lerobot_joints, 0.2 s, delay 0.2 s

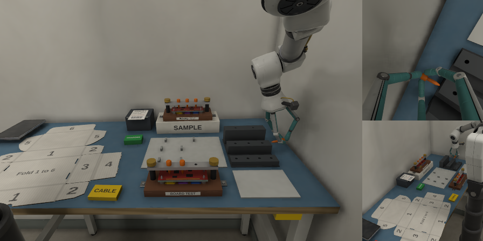R joints 65 73 -95 58 -105 52 88, 478 -734 49, 10 -37 -92, 3 93 -37, 10, tips 0 -8 197, 12 4 198, -13 4 198. Torso joints 530. Base. Camera -218 -435 435, 91 11 -41, 10 -99 -4
{"j1.pos": 65.3, "j2.pos": 72.9, "j3.pos": -95.4, "j4.pos": 58.3, "j5.pos": -105.2, "j6.pos": 51.9, "j7.pos": 88.1, "grip.pos": 5, "thumb_x.pos": 0.0, "thumb_y.pos": -8.2, "thumb_z.pos": 196.9, "index_x.pos": 11.5, "index_y.pos": 3.9, "index_z.pos": 198.5, "middle_x.pos": -12.6, "middle_y.pos": 4.2, "middle_z.pos": 198.1, "t1.pos": 529.9, "forward.pos": 0.0, "left.pos": 0.0, "turn_left.pos": 0.0}

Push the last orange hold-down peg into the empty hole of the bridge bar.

{"j1.pos": 66.7, "j2.pos": 80.6, "j3.pos": -94.6, "j4.pos": 82.1, "j5.pos": -112.8, "j6.pos": 54.0, "j7.pos": 89.1, "grip.pos": 0, "thumb_x.pos": 0.0, "thumb_y.pos": -5.8, "thumb_z.pos": 196.1, "index_x.pos": -0.5, "index_y.pos": 0.9, "index_z.pos": 194.5, "middle_x.pos": -1.6, "middle_y.pos": 2.2, "middle_z.pos": 195.1, "t1.pos": 529.8, "forward.pos": 0.0, "left.pos": 0.1, "turn_left.pos": 0.0}
